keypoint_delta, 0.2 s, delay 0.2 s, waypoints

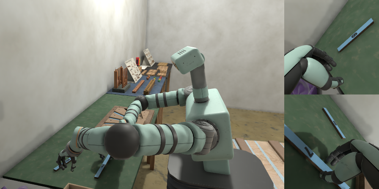R -154 622 837, 0 100 0, -98 0 21, 25, tips 13 21 105, 17 58 106, 3 58 105. L -290 573 694, 0 100 0, 92 0 -38, 26, tips 13 -21 104, 18 -59 105, 3 -59 105. Base. Camera 638, 1 32 95, 100 -4 0

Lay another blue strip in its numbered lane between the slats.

R501510501475499503524499493t500507499i500493499m500496500 L499500499t499500500i500500500m500500500 B500501500
